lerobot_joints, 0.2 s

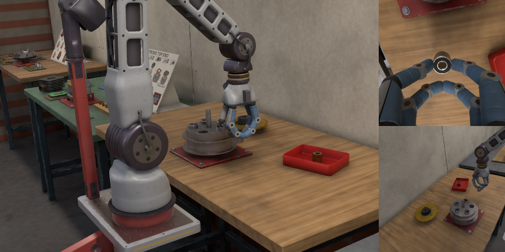R joints 0 -3 136 -1 47 9, 628 1 963, 0 -1 -100, 99 -14 0, 22, tips 19 -18 145, 18 20 145, -18 6 141, -18 -4 140. Torso joints 332. Camera -155 -1087 1398, 47 83 -29, 86 -51 -6
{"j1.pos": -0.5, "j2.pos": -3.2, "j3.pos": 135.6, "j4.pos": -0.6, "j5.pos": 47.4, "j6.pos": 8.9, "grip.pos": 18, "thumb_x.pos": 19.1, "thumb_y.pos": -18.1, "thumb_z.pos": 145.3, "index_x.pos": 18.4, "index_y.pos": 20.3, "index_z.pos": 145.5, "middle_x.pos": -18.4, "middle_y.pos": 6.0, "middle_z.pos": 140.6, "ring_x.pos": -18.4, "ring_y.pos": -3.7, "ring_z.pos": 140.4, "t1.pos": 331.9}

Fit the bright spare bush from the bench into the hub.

{"j1.pos": -9.8, "j2.pos": -4.9, "j3.pos": 134.6, "j4.pos": -0.1, "j5.pos": 50.3, "j6.pos": 17.8, "grip.pos": 6, "thumb_x.pos": 18.2, "thumb_y.pos": 10.9, "thumb_z.pos": 129.6, "index_x.pos": 18.4, "index_y.pos": -21.2, "index_z.pos": 122.2, "middle_x.pos": -18.4, "middle_y.pos": -19.1, "middle_z.pos": 124.8, "ring_x.pos": -18.4, "ring_y.pos": 20.8, "ring_z.pos": 124.6, "t1.pos": 331.9}
